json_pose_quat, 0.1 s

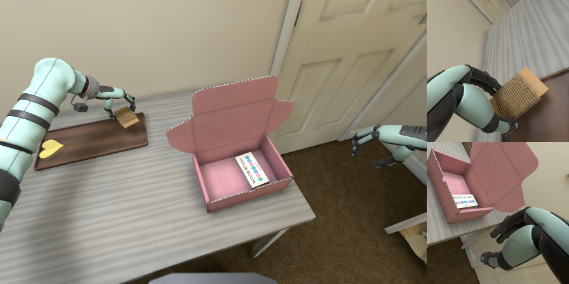R 385 -326 982, 6 6 -100, 70 71 8, 26, tips 13 20 105, 18 58 105, 4 59 105. L 633 296 877, 0 0 -100, -67 74 0, 50, tips 12 -8 105, 18 -70 105, 3 -72 105. Base. Head 0 43. Camera 156 -1 1333, 61 0 -79, 0 -100 0
{"right": {"position": [0.385, -0.326, 0.982], "rotation": [0.016, 0.378, 0.925, 0.037], "gripper": 0.026, "thumb": [0.013, 0.020, 0.105], "index": [0.018, 0.058, 0.105], "middle": [0.004, 0.059, 0.105]}, "left": {"position": [0.633, 0.296, 0.877], "rotation": [0.002, -0.358, 0.934, 0.001], "gripper": 0.050, "thumb": [0.012, -0.008, 0.105], "index": [0.018, -0.070, 0.105], "middle": [0.003, -0.072, 0.105]}, "base": [0.000, 0.000, 0.000], "head": [-0.002, 0.753]}

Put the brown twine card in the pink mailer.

{"left": {"position": [0.614, 0.287, 0.922], "rotation": [0.002, -0.346, 0.938, 0.001], "gripper": 0.036, "thumb": [0.013, -0.022, 0.104], "index": [0.017, -0.061, 0.104], "middle": [0.003, -0.066, 0.104]}}
